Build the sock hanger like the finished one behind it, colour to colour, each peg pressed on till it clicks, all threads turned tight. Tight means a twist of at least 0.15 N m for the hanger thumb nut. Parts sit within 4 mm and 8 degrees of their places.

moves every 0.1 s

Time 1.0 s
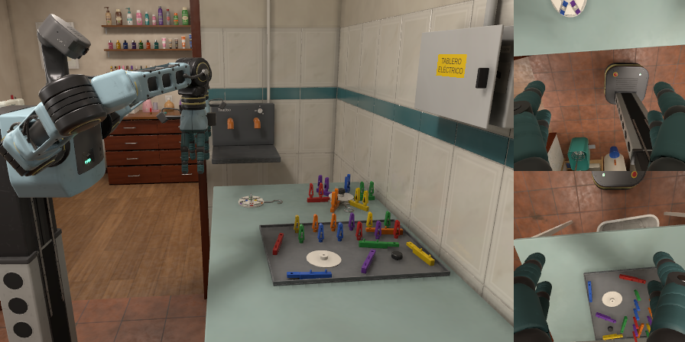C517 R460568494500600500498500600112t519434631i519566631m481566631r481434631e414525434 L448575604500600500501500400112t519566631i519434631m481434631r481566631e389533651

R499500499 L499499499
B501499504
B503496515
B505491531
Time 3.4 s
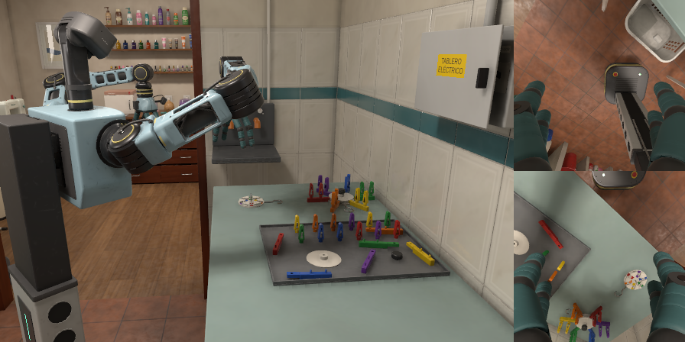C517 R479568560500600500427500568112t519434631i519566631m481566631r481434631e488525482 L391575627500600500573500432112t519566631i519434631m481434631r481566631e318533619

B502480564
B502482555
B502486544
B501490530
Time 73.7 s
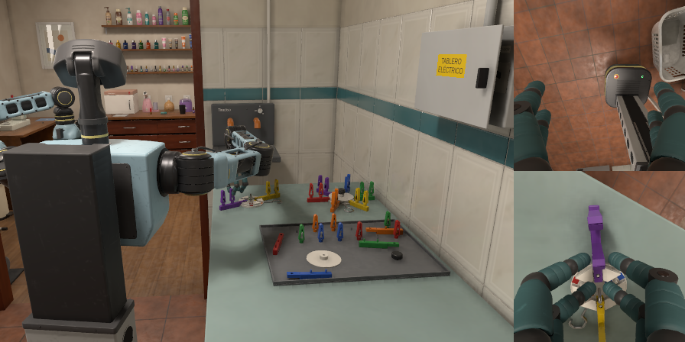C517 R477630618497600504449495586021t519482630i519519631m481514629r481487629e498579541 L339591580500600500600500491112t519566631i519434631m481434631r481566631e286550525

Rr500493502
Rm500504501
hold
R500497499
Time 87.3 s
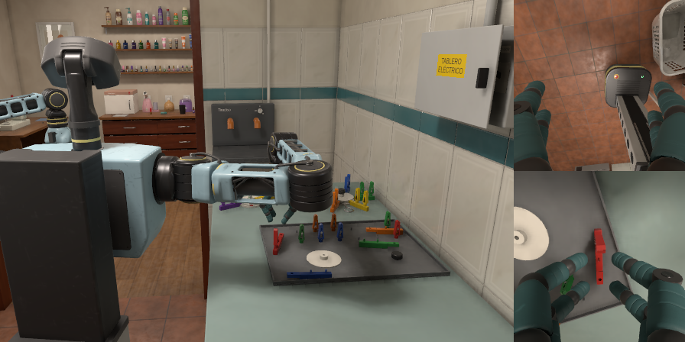C517 R515618524495600503403494525025t518480631i519521631m481520630r481480631e527569446 L340591564500600500600500491112t519566631i519434631m481434631r481566631e287549510

R534488497500512496500
R548494495500517494500
R562497494501522492500
R573498493501526490500e498498494
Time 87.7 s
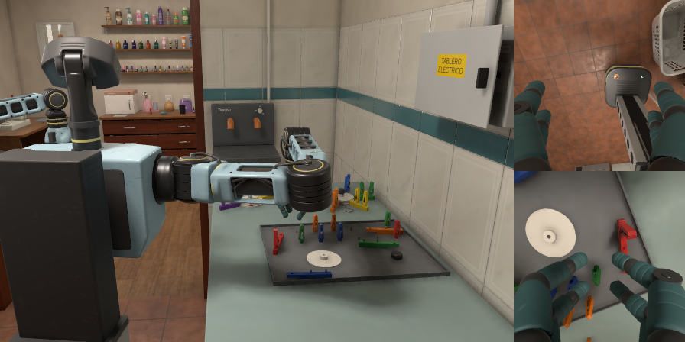C517 R528615522500600503409499541025t518480631i519521631m481520631r481480631e526568444 L340591564500600500600500491112t519566631i519434631m481434631r481566631e287549510

R579498492502528489500e499499497
R581498492503529489500e500500500
R582498491505530488500e502501505
R582498491505530488500
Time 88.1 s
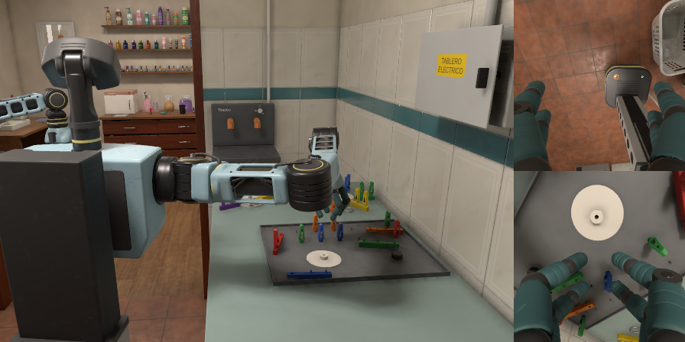C517 R554614520512599504426506567025t518480631i519521631m481520631r481480631e526568445 L340591564500600500600500491112t519566631i519434631m481434631r481566631e287550510

R582498491506530488500
R581498490507529488500
R580498490508529488500
R579498490509528488500
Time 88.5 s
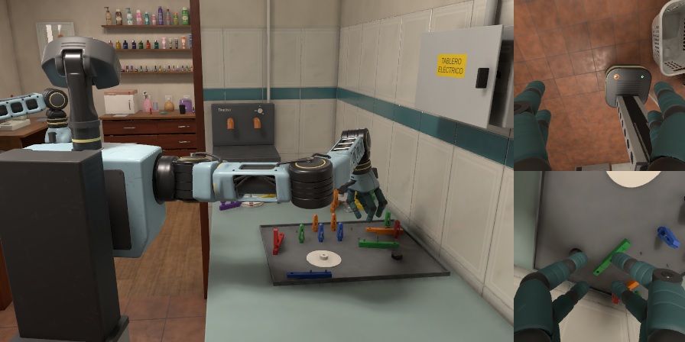C517 R581614516525597504453508588025t518480631i519521631m481520631r481480631e527568449 L340591564500600500600500491112t519566631i519434631m481434631r481566631e287549510

R575498490510526489500
R568498491509524490500
R556500492508520491500
R542502494507516492500
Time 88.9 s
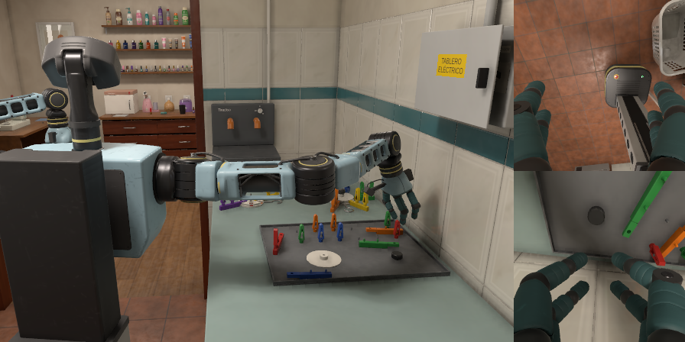C517 R604613513535593505480503598025t518480631i519521631m481520631r481480631e529569458 L340591564500600500600500491112t519566631i519434631m481434631r481566631e287549510

R527505496
R515507497503505496500
R506509499
R502509499
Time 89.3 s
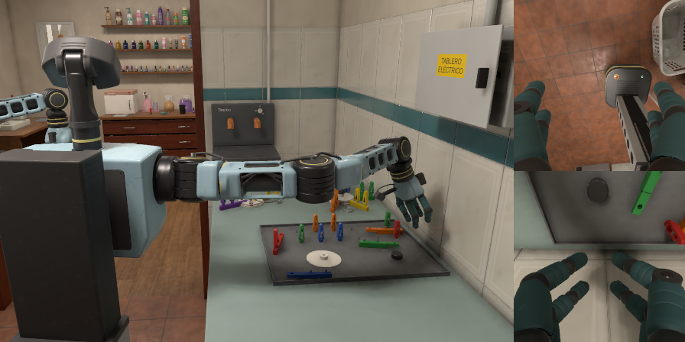C517 R611616512540592505488499599025t518480631i519521631m481520631r481480631e530570461 L340591564500600500600500491112t519566631i519434631m481434631r481566631e287549510

R500506499500501499500
hold
hold
R499499499500500500500
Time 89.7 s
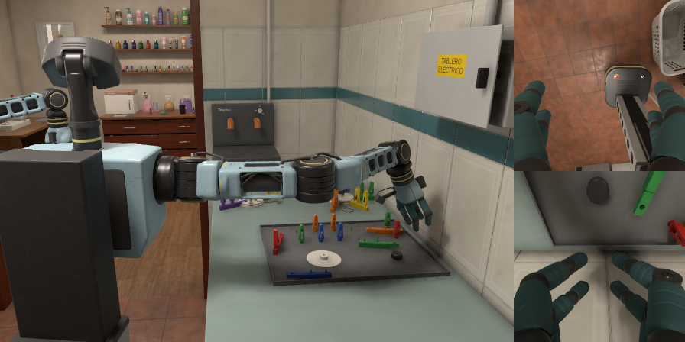C517 R612617512541591505489500599025t518480631i519521631m481520631r481480631e530570461 L340591564500600500600500491112t519566631i519434631m481434631r481566631e287549510

hold
hold
B503500500
B513502500
B527504500
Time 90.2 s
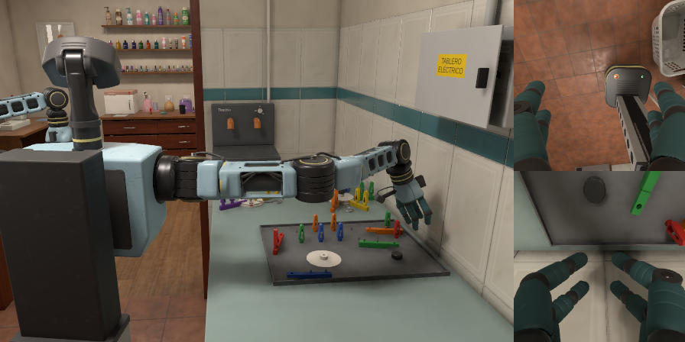C517 R612617514540591505489499599025t518480631i519521631m481520631r481480631e530570463 L340591566500600501600500491112t519566631i519434631m481434631r481566631e287549512

B539506500
B546507500
B549507500
B546507499
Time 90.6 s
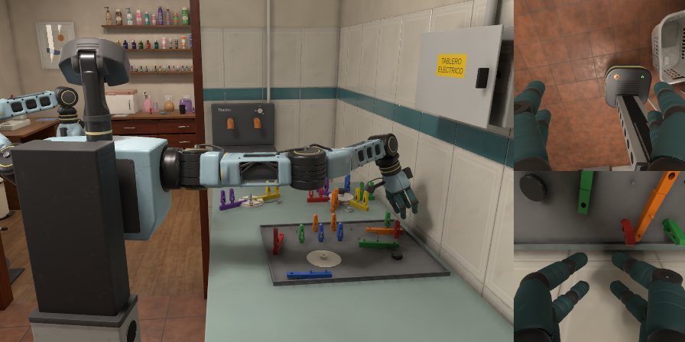C517 R610617536541591505489500599025t518480631i519521631m481520631r481480631e529570482 L339592589500600500600500491112t519566631i519434631m481434631r481566631e286549531

B538506499
B526504500
B512502501
hold
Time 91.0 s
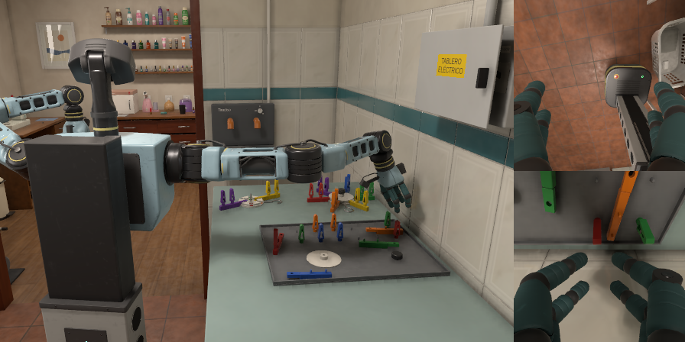C517 R610617545541591504489500599025t518480631i519521631m481520631r481480631e528570493 L338592598500600500600500491112t519566631i519434631m481434631r481566631e285550543

hold
hold
hold
hold
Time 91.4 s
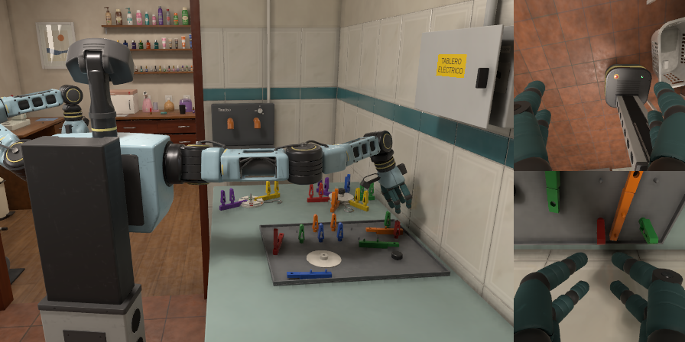C517 R610618544540591505489500599025t518480631i519521631m481520631r481480631e528570493 L338591597500600500600500491112t519566631i519434631m481434631r481566631e285549543

hold
hold
hold
hold
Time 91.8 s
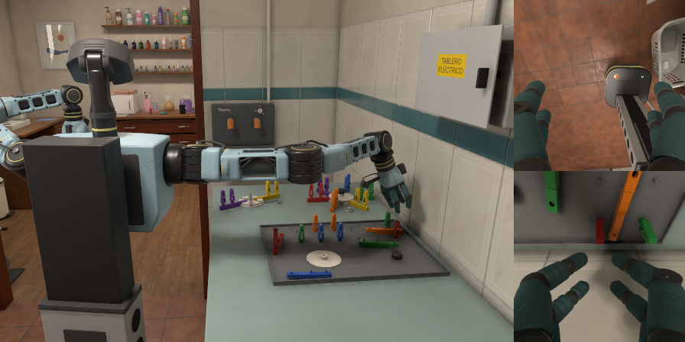C517 R610617544541591505489500599025t518480631i519521631m481520631r481480631e528570493 L338591597500600500600500491112t519566631i519434631m481434631r481566631e285549543

hold
hold
hold
R499504499
